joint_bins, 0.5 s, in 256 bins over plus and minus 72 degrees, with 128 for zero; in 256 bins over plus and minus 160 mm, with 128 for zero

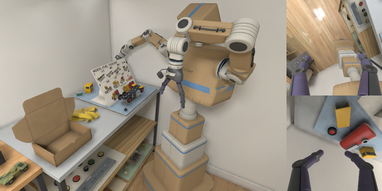R joints 38 108 -84 66 -11 26 18, 231 -830 144, 53 -26 -81, 47 89 2, 57, tips 0 -37 146, 0 36 146. L joints 136 20 -108 99 -84 41 -106, 364 187 325, 0 0 -100, 0 -100 0, 126, tips 0 75 146, 0 -74 147. Torso joints 555. Base. Camera 849 695 690, -48 -74 -46, -85 53 3

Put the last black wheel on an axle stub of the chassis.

139 110 90 115 162 118 145 116 128 128 128 128 128 128 128 128 128 128 128 128 128 255 128 128 128 128 128 128 128 128 128 128
